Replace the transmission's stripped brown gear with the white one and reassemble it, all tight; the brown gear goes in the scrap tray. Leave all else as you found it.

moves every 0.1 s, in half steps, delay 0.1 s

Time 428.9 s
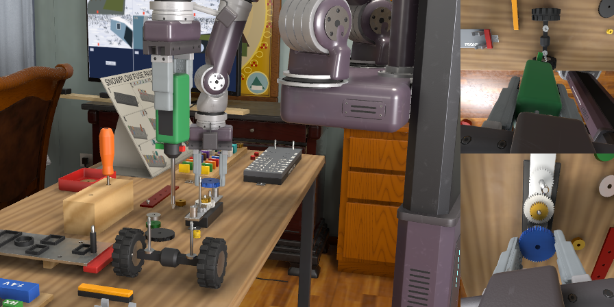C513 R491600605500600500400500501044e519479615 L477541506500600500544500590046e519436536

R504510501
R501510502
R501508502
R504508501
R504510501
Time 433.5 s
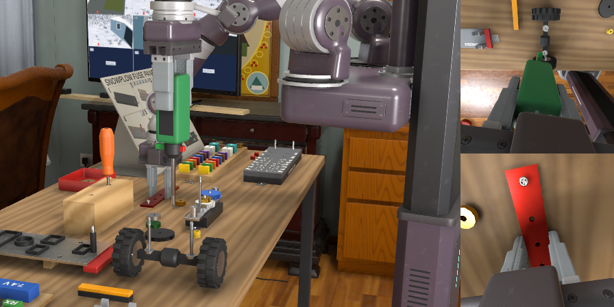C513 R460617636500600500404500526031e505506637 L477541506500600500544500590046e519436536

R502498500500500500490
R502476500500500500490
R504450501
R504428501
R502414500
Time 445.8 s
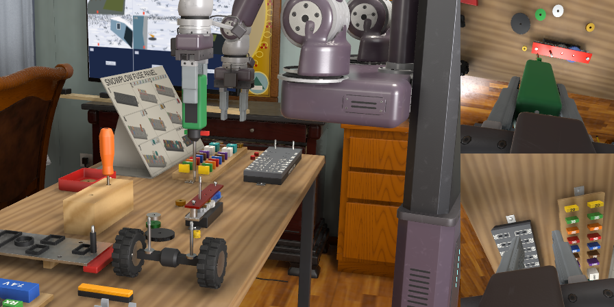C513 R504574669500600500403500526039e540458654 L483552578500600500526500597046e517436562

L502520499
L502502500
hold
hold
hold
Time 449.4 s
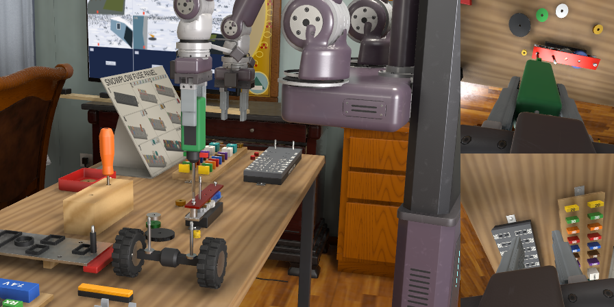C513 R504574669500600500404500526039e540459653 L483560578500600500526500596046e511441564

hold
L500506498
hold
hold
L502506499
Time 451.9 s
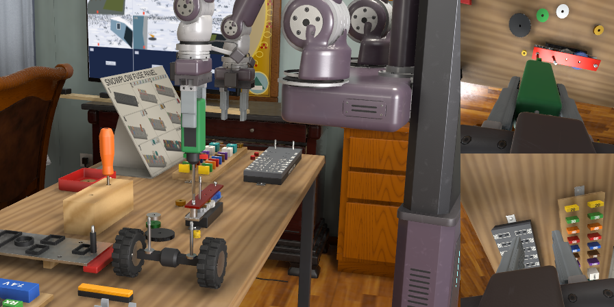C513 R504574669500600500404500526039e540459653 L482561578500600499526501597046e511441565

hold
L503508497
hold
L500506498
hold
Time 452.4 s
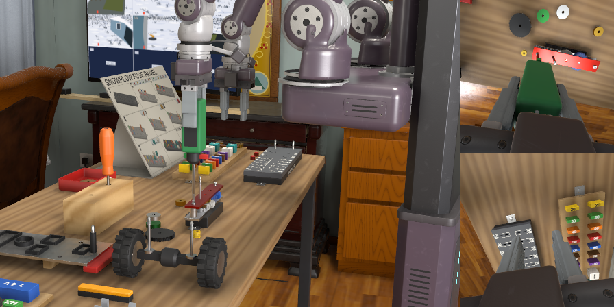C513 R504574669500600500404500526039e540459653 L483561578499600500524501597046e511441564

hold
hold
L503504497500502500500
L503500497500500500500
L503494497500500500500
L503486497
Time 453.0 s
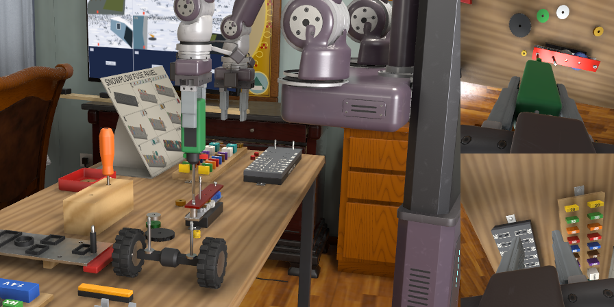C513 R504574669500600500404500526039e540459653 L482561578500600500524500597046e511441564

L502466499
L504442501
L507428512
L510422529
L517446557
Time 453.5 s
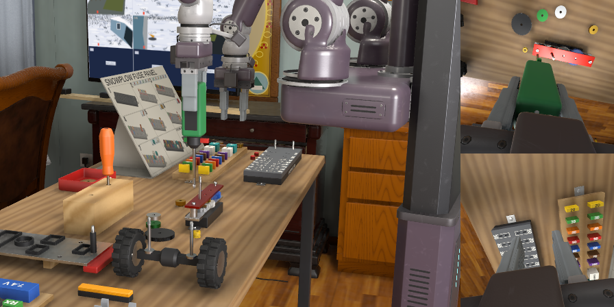C513 R504574668500600500404500526039e541459653 L483550579500600500524500597046e520436561

L523478584
L525494596502502500500
L526498599
L528504593
L525512584502502500500
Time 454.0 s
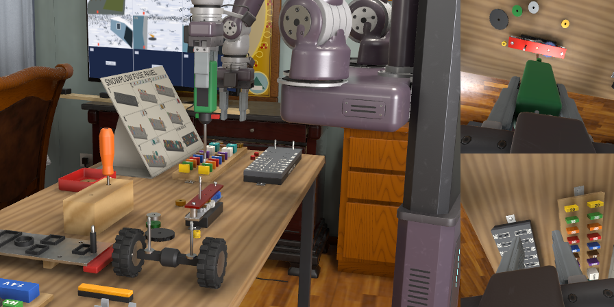C513 R504574669500600500403500526039e540459653 L489544601499600499525501597046e523435567

L520528562
L514542538
L507544516502500499500
L503540505
L502522499
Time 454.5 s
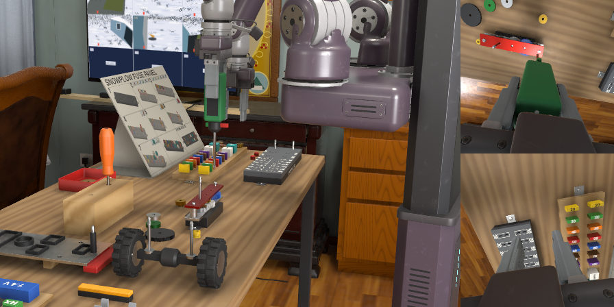C513 R504574669500600500403500526039e541459653 L493553615500600499526501597046e519441579

L502506499
hold
L502496499
hold
L504502499
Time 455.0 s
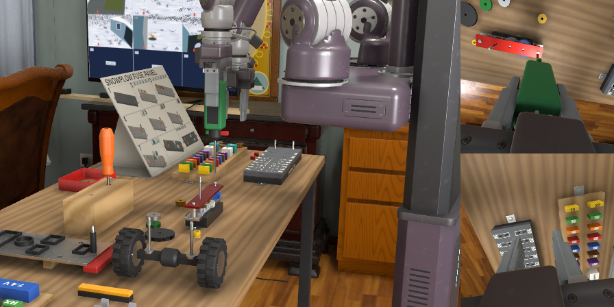C513 R504574669500600500404500526039e541459653 L493556615500600500526500597046e517442581

L506506501
L504506501
L502506499
L502508499
L502508499
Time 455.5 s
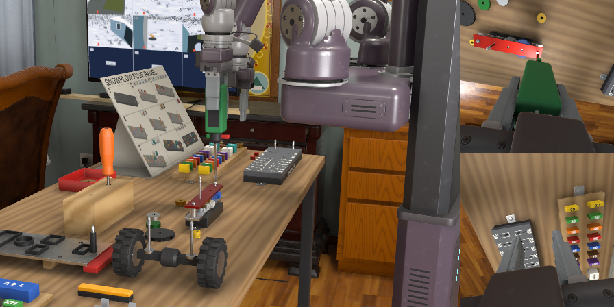C513 R504574669500600500404500526039e541459653 L494558616500600500526500597046e517443582

L500506498
L500506498
L502506499
L502510499
L502508499
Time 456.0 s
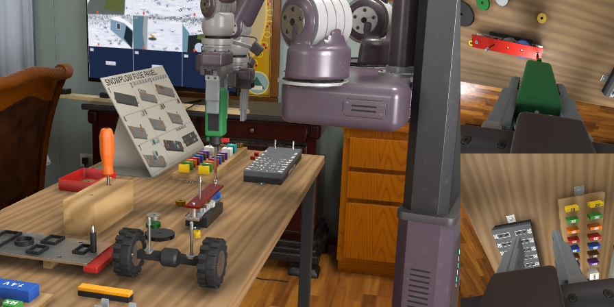C513 R504574669500600500404500526039e540459653 L494560616499600500526500597046e516444584

hold
hold
hold
hold
L503506497
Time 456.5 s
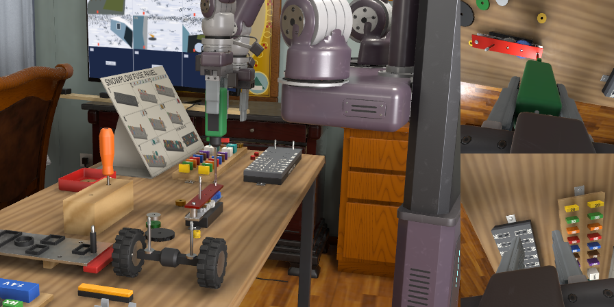C513 R504574669500600500404500526039e540459653 L494560616499600500526501597046e516445584

hold
hold
L500506498
hold
L502506499
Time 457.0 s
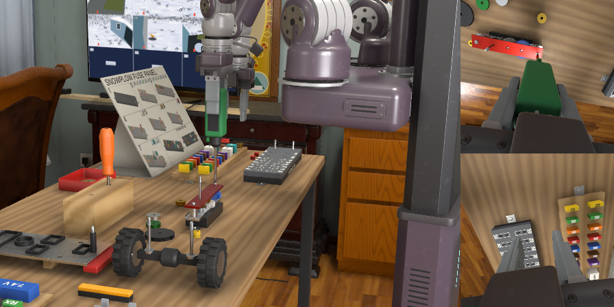C513 R504574669500600500404500526039e540459653 L494560616500600500526500597046e516445584

hold
hold
L503508497
hold
hold
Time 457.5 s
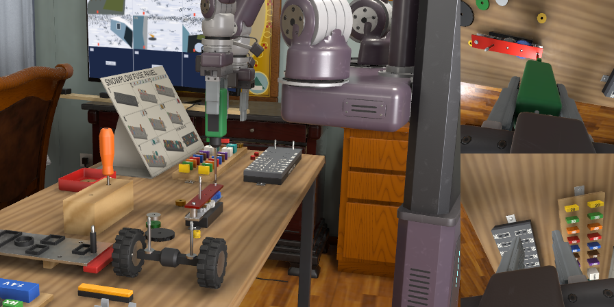C513 R504574669500600500404500526039e540459653 L494560616499600500526500597046e516445584

L500506498
hold
L502506499
hold
L503508497
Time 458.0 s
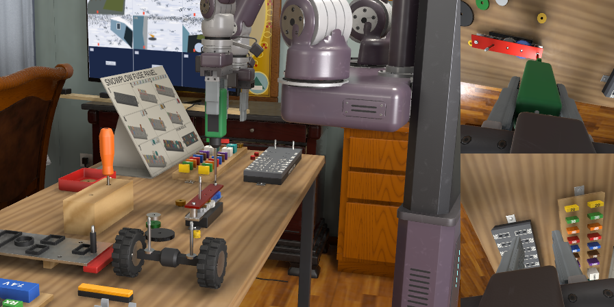C513 R504574669500600500404500526039e540459653 L494561616499600500526501597046e516445584

hold
hold
hold
hold
hold
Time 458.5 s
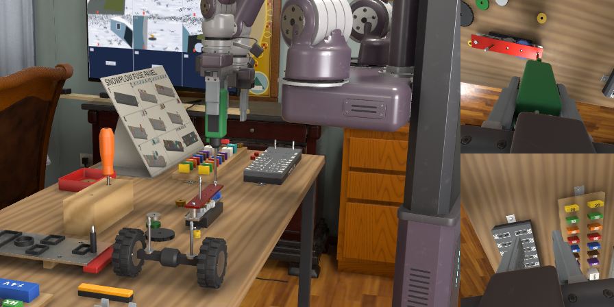C513 R504574669500600500404500526039e540459653 L494561616499600500526500597046e516445584

hold
hold
hold
L502508499
hold
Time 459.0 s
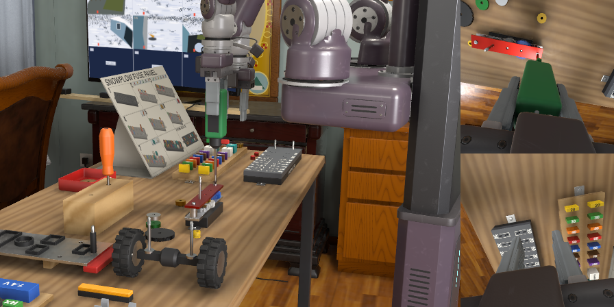C513 R504574669500600500404500526039e540459653 L494561616499600500526500597046e516445584

hold
hold
hold
hold
hold
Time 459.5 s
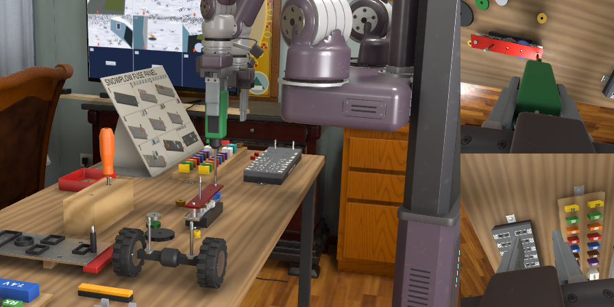C513 R504574669500600500404500526039e540459653 L494561616499600500526500597046e516445584

hold
hold
L500508498
hold
hold
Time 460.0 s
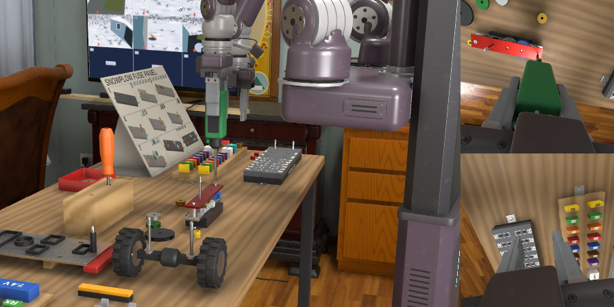C513 R504574669500600500404500526039e540459653 L494561616499600500525501597046e516445584

L503506497
hold
L501508496
hold
hold
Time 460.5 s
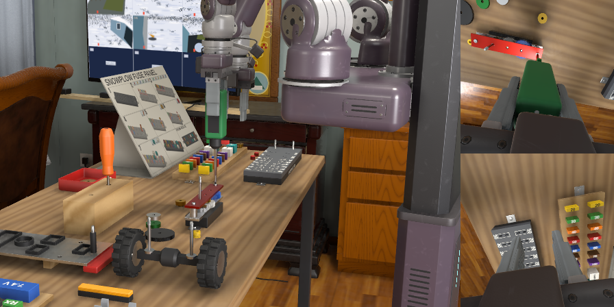C513 R504574669500600500404500526039e540459653 L494561616499600500524500597046e516445584

L502506499
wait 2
R496492483489502504496 L500504498500502500500
R489484460478506507486 L501500496500500500500
R481476440466508513500 L503496497
R474468426457510517490 L503486497500500500500
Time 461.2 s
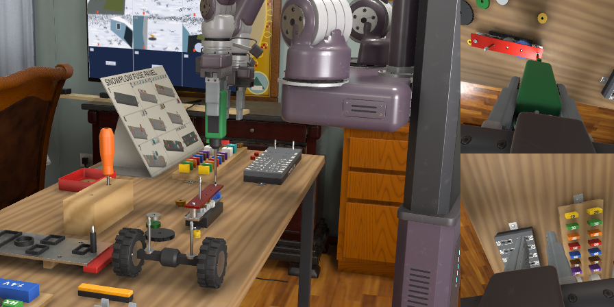C513 R503572665497600492404500528025e541458653 L494561616500600500524500597046e516445584

R472464419453512518500 L503462497
R470460417452512520492 L502434499
R473458415450512519500 L501422496
R473460422452510520495 L495416495500496500500
R474466436459508517500 L489436493500484500500
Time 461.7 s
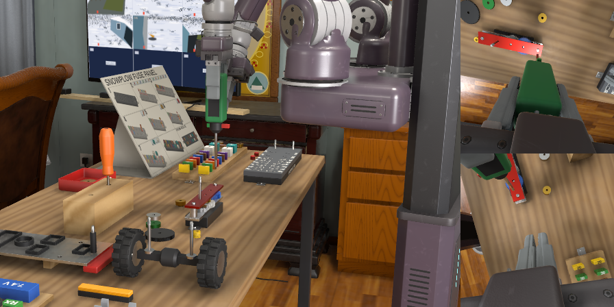C513 R495563643479586453408499539005e545458653 L494550615500600500524500597046e520439578

R480474452468508513500 L484462490500470500500
R489484475482504508500 L482480490500454500500
R498492491 L482486490500442502500
L478492487500438502500
L477496484500438500500
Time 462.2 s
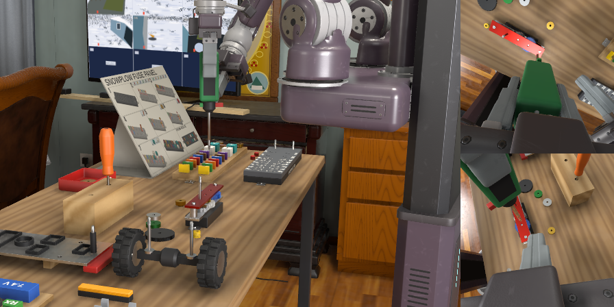C513 R490557633469571436410500544000e546461653 L488540613500600500484500599046e521436572

L477496484500436500500
R501500494 L477496484500436502500
R494500480 L475498484500438502500
R486498462 L475498484500438502500
R477498447 L475496486502438500500
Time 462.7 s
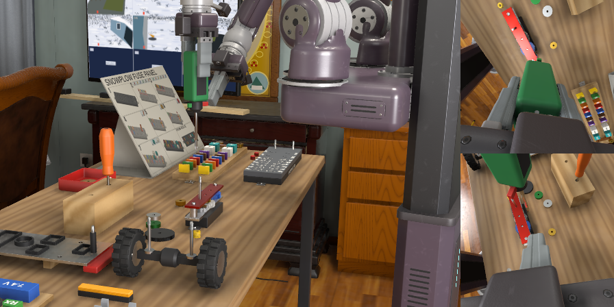C513 R490557631469570436410500544000e545461652 L482540609500600499434501575046e519437572

R473498440 L478496487502444500500
R477498447 L488496491500466502500
R485496459
R493498478
R499498494
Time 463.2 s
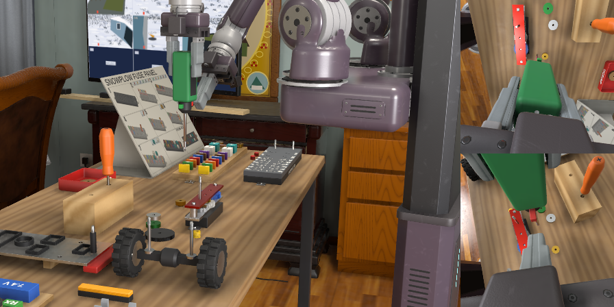C513 R483557618469571437410500544000e542461645 L476539607500600500410500544046e517437571

L502498499
L502498499
hold
hold
R501498496
R500498492
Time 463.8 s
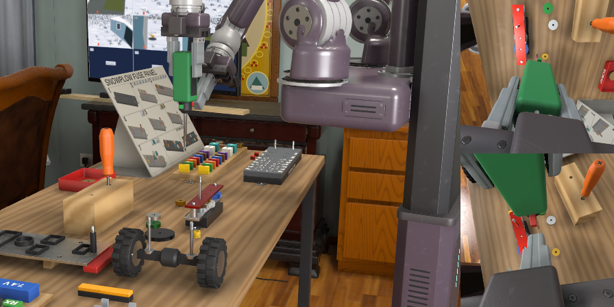C513 R483557617469571436410500544000e542461645 L477540607500600500410500544046e517437571

R498498491
R496498489
R496498489
R498498489
R498498489
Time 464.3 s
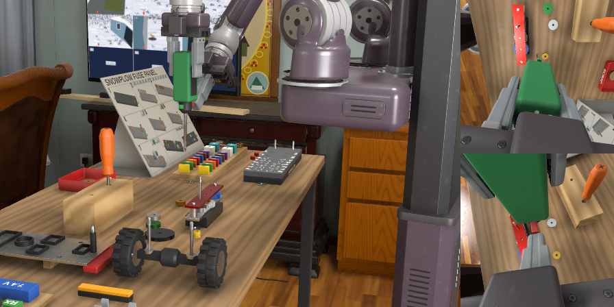C513 R482557615469571436410500544000e541462644 L477540607500600500410500545046e517437571

R496498489
R496498489
R496500489
R498500489
R499498487
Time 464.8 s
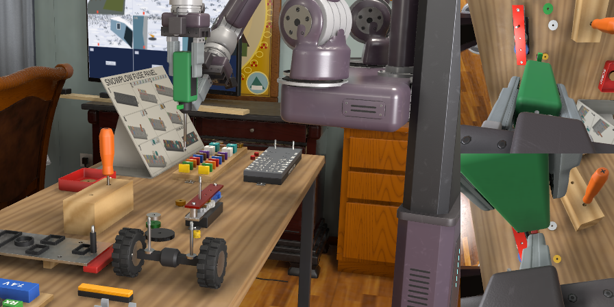C513 R480557612469571437410500544000e541462643 L477540607499600499410500545046e517437571

R498498489
R503498503 L504496501502500500500
hold
hold
hold
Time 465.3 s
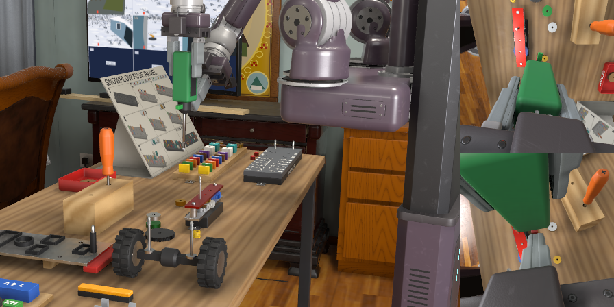C513 R480557612469571437410500544000e541462642 L477540606499600499410500544046e517437571

hold
hold
R513498522 L488496483500502500500
R525498549500500500510 L471496466500510500500
R534504572504500499506 L454498460500532500500
R541510588512498495503 L439500461498556500500
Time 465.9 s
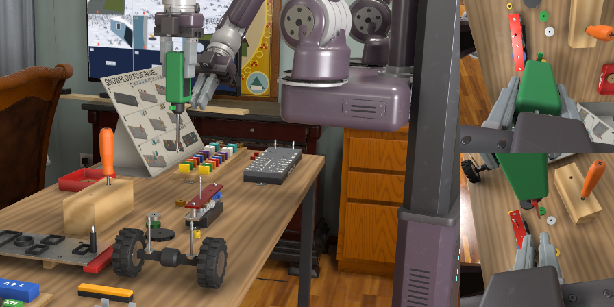C513 R485558621469571437410499544008e543461647 L470540601499600499416500555046e514437569

R545524595527494488500 L429500461498566500500
R545536599545490484516 L425502460500568500500
R542540600552488479500 L425502460500568500500
R542538602554486480511 L425502460500568502500
R543538605554486480500 L423500459500568502500
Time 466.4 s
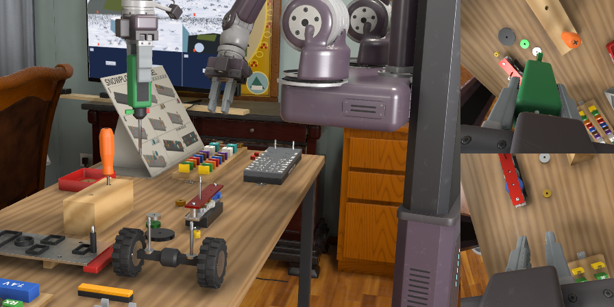C513 R495566646484591462407498536034e544458652 L451541591500600499460500592046e504441568

R542536600552488479506 L425502460500568500500
R534528584545490484500 L431508463500568500500
R522518563535494490500 L438514467500564502500
R512508536522496495500 L455528475500544502500
R507502512509498498500 L471540483500524502500
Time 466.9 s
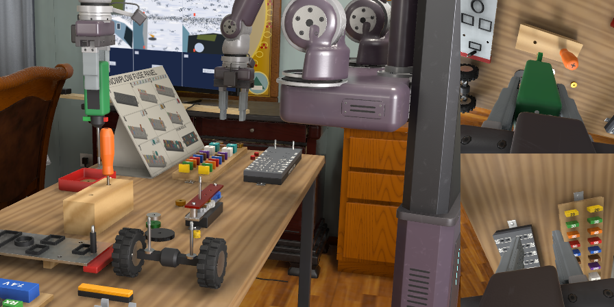C513 R504574668499600498404500527040e540458654 L432545582500600500520500598046e490449565

L487544493
R502498500 L499538498
L502522500
hold
hold
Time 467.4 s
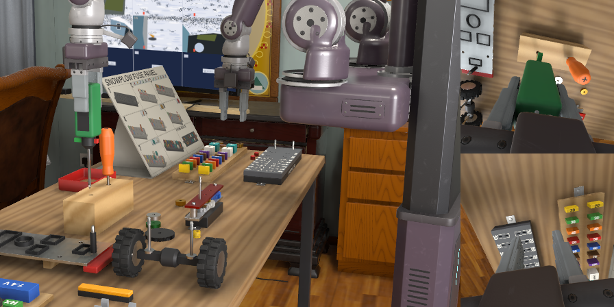C513 R504574668500600500404500526040e540458654 L429555581499600500526500597046e484455566

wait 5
L504498501
L504502501
L502506500
L502508500
L502508500
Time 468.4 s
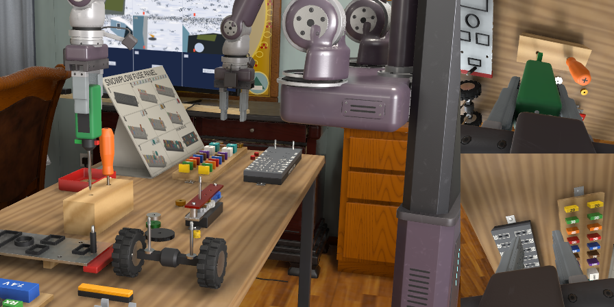C513 R504574668500600500404500526040e540458654 L429556581499600500526500597046e483456566

L502506500499500498500
L502506500
L502506500
L504508501
L504508501
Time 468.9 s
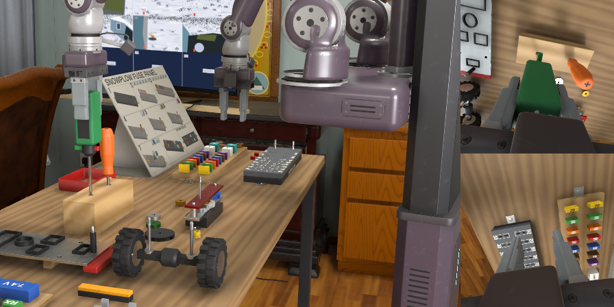C513 R504574668500600500404500526040e540458654 L429559581500600499526501597046e482458566

L502506500
L502506500
L502506499
L502506499
L502508500
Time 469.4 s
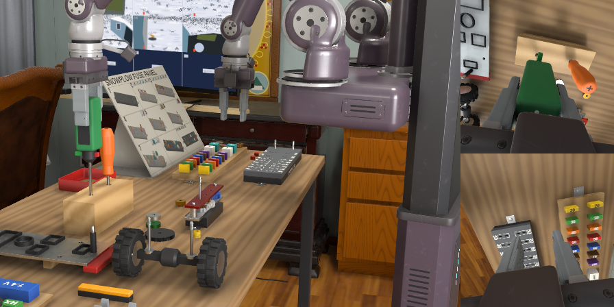C513 R504574668500600500404500526040e540458654 L429562581500600499526501597046e481460567

L502508500
L502506500
L504506501
L504506499
L502506499
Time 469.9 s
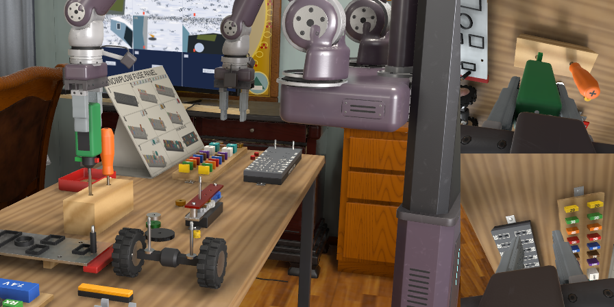C513 R504574668500600500404500526040e540458654 L429565581500600499526501597046e479461567

L502506500
L502508500
L502508500
L502508500
L504506501
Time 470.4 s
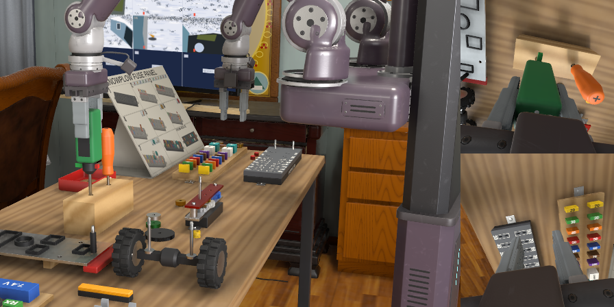C513 R504574668500600500404500526040e540458654 L429568581500600499526501597046e478463567

L504506501
L502506500
L502508500502500500500
L502508500
L502506500
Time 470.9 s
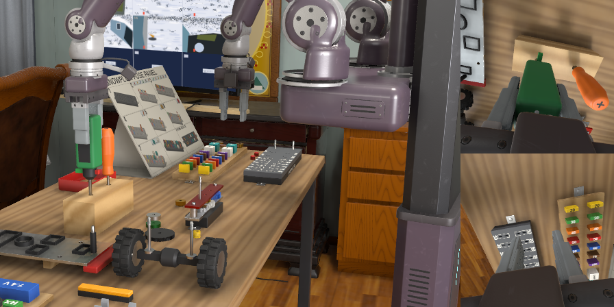C513 R504574668500600500404500526040e540458654 L429572581500600499526501597046e477465568

L502506500
L502504500
hold
hold
L502496500500500502522
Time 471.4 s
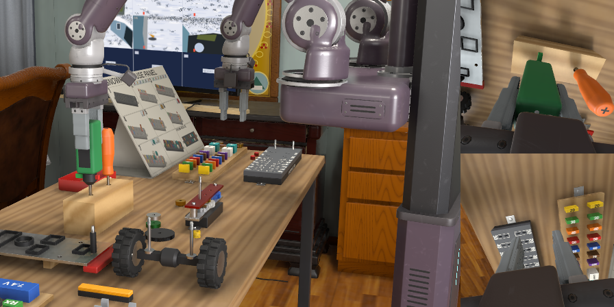C513 R504574668500600500404500526040e540458654 L429574581500600499526500597046e476466568

hold
hold
hold
hold
R493504484500498500500 L502480500
R481510460500496500500 L504454501
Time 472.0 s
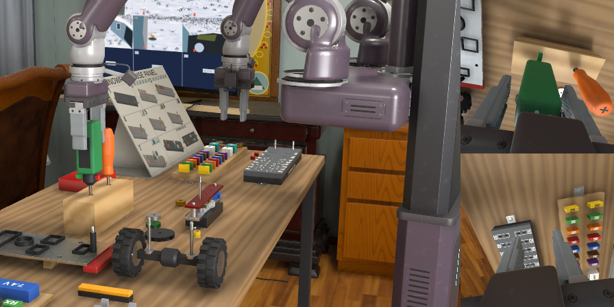C513 R504574668500600500404500526040e540458654 L429574581499600499526501597068e477466568

R466516436500494500500 L504426499
R456520418500492500500 L505406497
R452522409500492500500 L505398495
R452522409498492501503 L506398491500500498503
R452524409498490501500 L521420470500502498500
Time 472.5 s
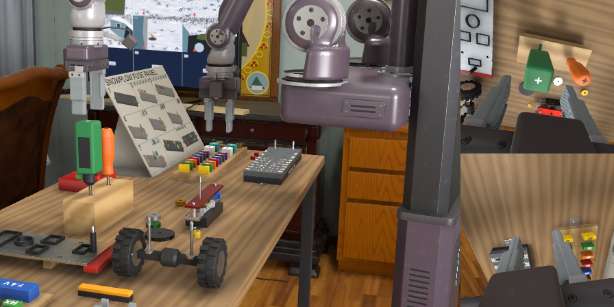C513 R492579648501600501402501520040e529465642 L429550581499600500526501597069e487452565

R450524408498490501500 L545454441500504498504
R450522408498490501500 L558478421500506498500
R450522406500490502500 L562492412499508498503
R450522406500492502500 L562498412499508498500
R449524410498492501500 L561500414499506498504
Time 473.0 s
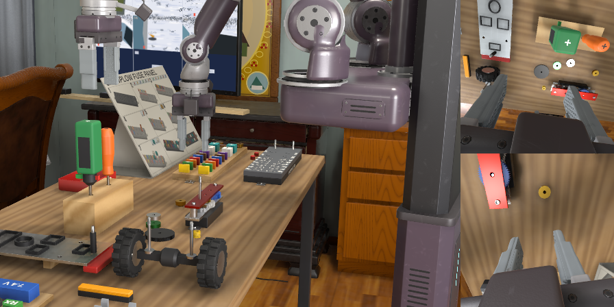C513 R479586626501600501401501511043e521473630 L439541564499600500531500595078e497443557

R449524410498490501503 L561500414498506500500
R451524410498490501500 L561500414498506500503
R456530418498492501500 L564498412499506498500
R461538429498492501500 L564498412499506498503
R473548450 L563498414499506498500
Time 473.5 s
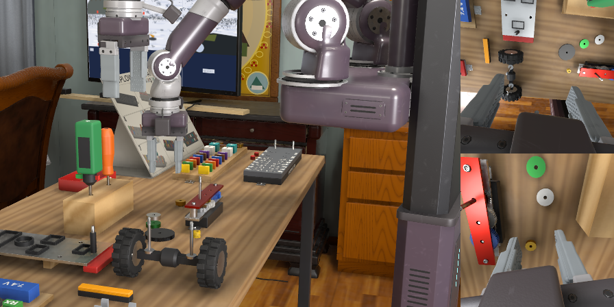C513 R465593601501600501400501503046e513488616 L455541540499600500536500593085e508438547

R486554474 L561498416499506498504
R494554490 L563500414499506498500
R500550498 L563500414498508500500
R502534500 L557500425498506500500
L545498439499504498500
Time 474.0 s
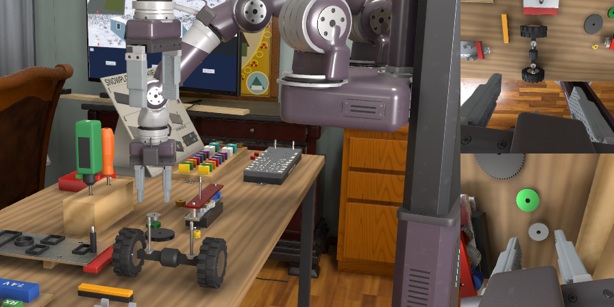C513 R461609594501600500400501501046e510506612 L472541513499600501543500590092e518436538

R501500502 L530498460
hold
hold
hold
R501514502
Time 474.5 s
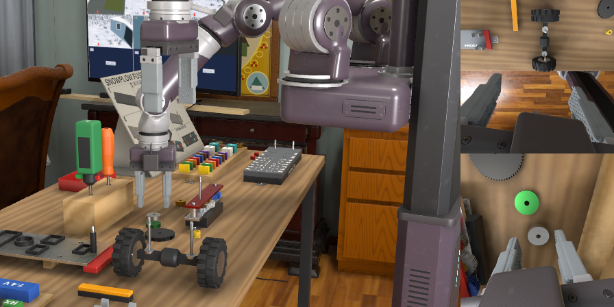C513 R461609594501600500400501501046e510506612 L476541506500600500544500590092e518436536

R501528502
R501530502
R503528503
R502516500 L504498501
hold
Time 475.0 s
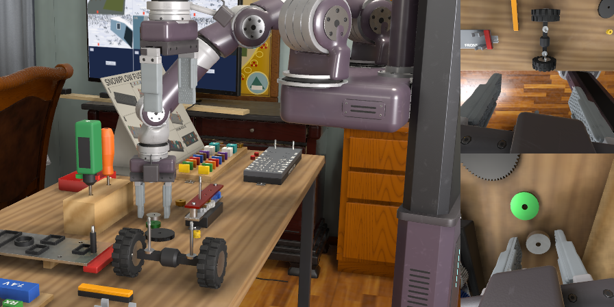C513 R461616594501600500400501501046e509512612 L476541506500600500544500590092e518436536

hold
R504500501500498502460
R504500501500498500460
R502500500500500500460
R500500502500500500490
